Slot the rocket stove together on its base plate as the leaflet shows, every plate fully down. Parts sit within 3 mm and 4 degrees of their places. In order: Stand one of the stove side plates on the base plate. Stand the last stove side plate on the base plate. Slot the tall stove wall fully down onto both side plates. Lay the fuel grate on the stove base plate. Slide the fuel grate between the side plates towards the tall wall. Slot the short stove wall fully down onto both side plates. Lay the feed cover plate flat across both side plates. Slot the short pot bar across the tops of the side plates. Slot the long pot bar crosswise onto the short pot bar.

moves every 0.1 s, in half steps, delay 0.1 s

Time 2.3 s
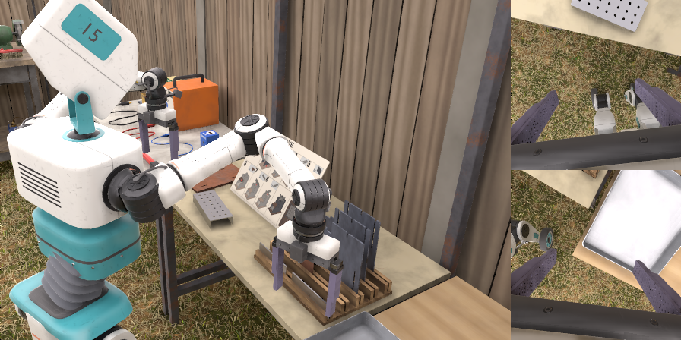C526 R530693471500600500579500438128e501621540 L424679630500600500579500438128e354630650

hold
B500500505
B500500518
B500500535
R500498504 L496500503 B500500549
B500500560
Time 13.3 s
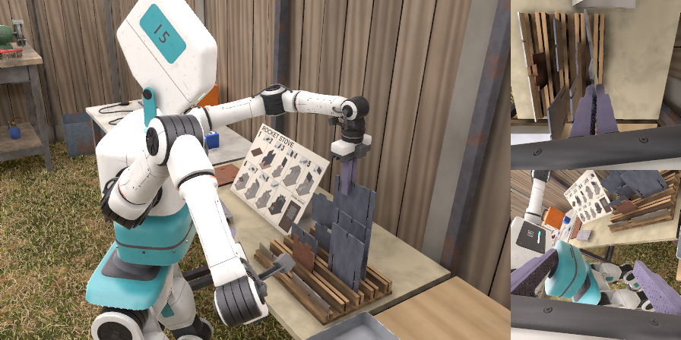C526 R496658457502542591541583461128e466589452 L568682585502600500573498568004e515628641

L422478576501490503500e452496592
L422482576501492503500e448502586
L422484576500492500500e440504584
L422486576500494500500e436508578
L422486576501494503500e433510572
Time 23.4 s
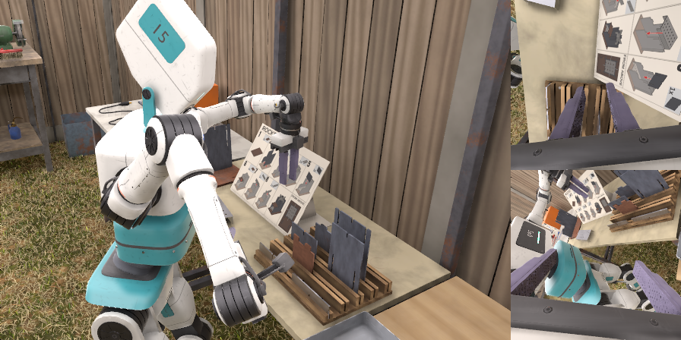C526 R496658457502542591541583461128e465589452 L534693612500600501574499568036e497646670

L564486411499516497500e570466422
L566484412499514497500e563464419
L566486412498514499500e556468414
L566486412498512499500e549478410
L566490412499510497500e543484405
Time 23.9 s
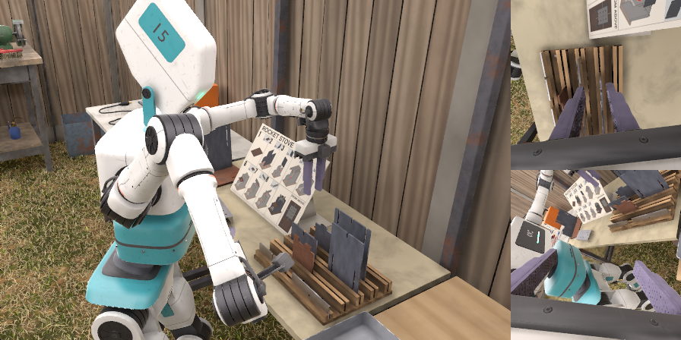C526 R496658457502542591541583461128e466589452 L552689588500600501582499557036e514638646

L564492411499508497500
L560496411499506497500
L552500423
L541502437499502497500
L524500463
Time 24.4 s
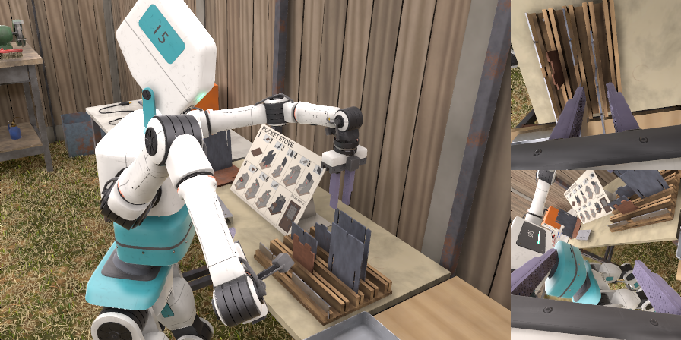C526 R496658457502542591541583461128e465589452 L567688565500600501585499552036e521635620

L510500487
hold
hold
hold
hold
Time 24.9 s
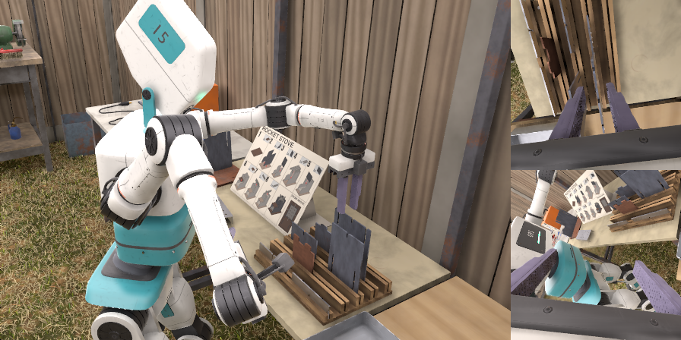C526 R496658457502542591541583461128e465589452 L570688562501600501586498552036e521635618

L499524502
L501548503
L501560503
L501558503499500502464
L499546502
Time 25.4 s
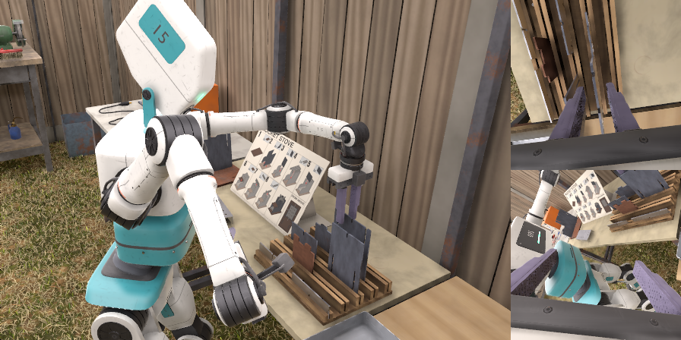C526 R496658457502542591541583461128e466589452 L570699562501600501586499552036e522641620

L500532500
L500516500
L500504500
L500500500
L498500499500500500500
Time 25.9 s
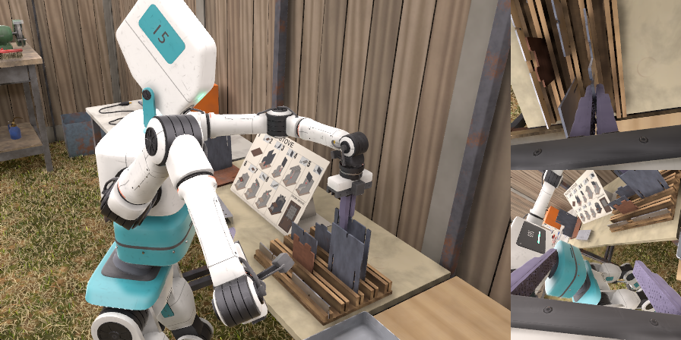C526 R496658457502542591541583461128e466589452 L570704563501600501585499552004e522643620

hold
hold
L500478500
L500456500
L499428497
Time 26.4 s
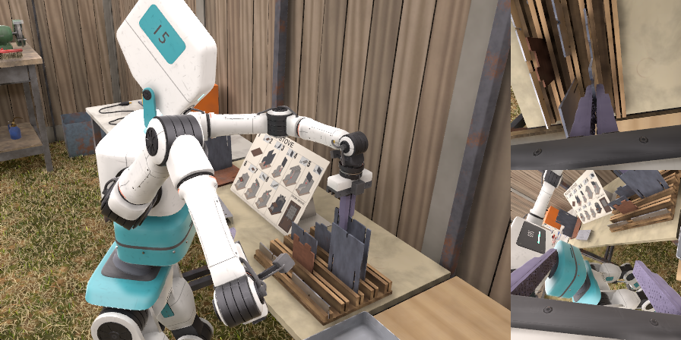C526 R496658457502542591541583461128e465589452 L570700563500600501585499552004e522641620

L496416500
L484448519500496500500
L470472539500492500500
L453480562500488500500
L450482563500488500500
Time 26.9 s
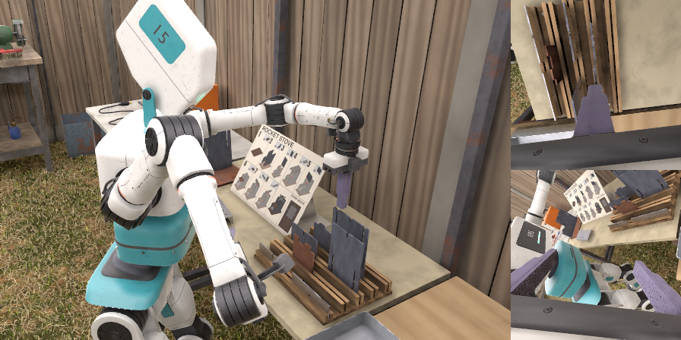C526 R496658457502542591541583461128e466589452 L563686570502600500583498556000e520635630

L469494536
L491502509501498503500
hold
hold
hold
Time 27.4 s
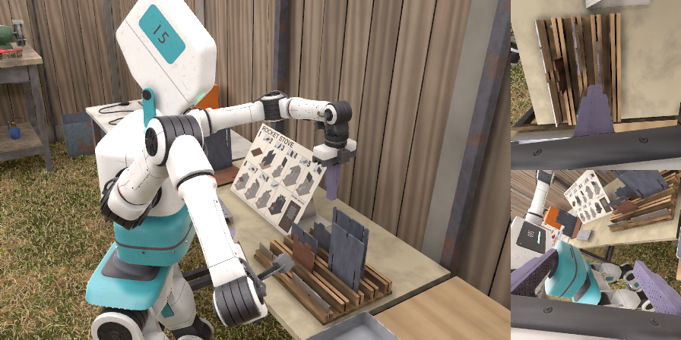C526 R496658457502542591541583461128e465589452 L560685575501600501581499559000e518635635

L517504479500502500536
L536508457500506500500
L542512449503510499500
L538510456501512498500
L524504474
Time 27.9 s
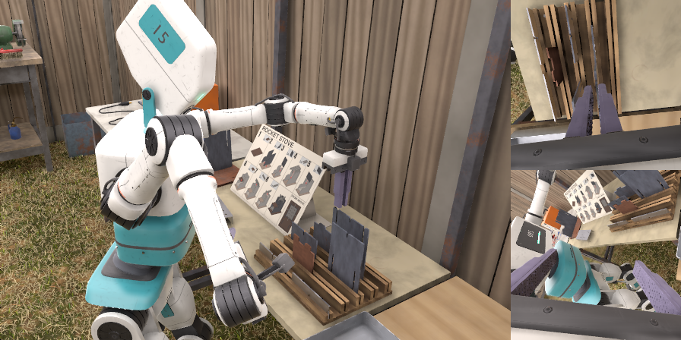C526 R496658457502542591541583461128e465589452 L568687565501600501585498553032e521635622

L509502491
L501500498501502498500
L500500500
L500500500500500500500
hold
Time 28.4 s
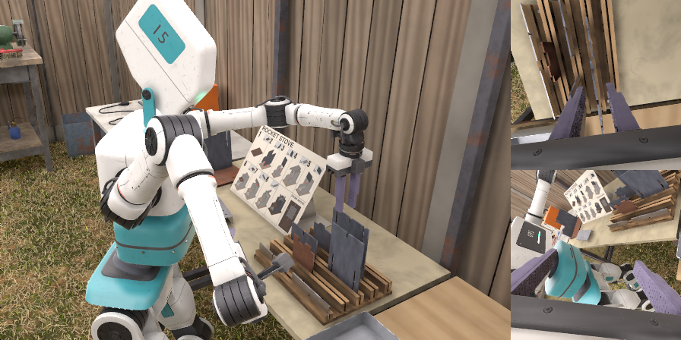C526 R496658457502542591541583461128e465589452 L569688564502600501585498552036e521635620

hold
L500522500
L500546500
L500560500
L500560500500500500464
